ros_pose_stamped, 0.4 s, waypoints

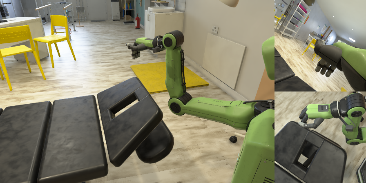R 651 -226 901, 53 -6 -85, 83 -15 53, 0, tips 55 91 68, 21 49 123, 4 50 121, -12 50 118. Camera 157 501 1187, 49 -73 -47, -83 -55 -1
pose: {position: {x: 0.6509, y: -0.2262, z: 0.9013}, orientation: {x: 0.734, y: 0.620, z: 0.189, w: 0.203}}
gripper: {position: 0.0000}
thumb: {thumb_x: 0.0547, thumb_y: 0.0912, thumb_z: 0.0678}
index: {index_x: 0.0208, index_y: 0.0492, index_z: 0.1229}
middle: {middle_x: 0.0040, middle_y: 0.0502, middle_z: 0.1215}
ring: {ring_x: -0.0117, ring_y: 0.0499, ring_z: 0.1183}

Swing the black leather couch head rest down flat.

pose: {position: {x: 0.6337, y: -0.2281, z: 0.7598}, orientation: {x: 0.690, y: 0.597, z: 0.271, w: 0.306}}
thumb: {thumb_x: 0.0548, thumb_y: 0.0913, thumb_z: 0.0678}
middle: {middle_x: 0.0040, middle_y: 0.0501, middle_z: 0.1214}
ring: {ring_x: -0.0117, ring_y: 0.0498, ring_z: 0.1183}
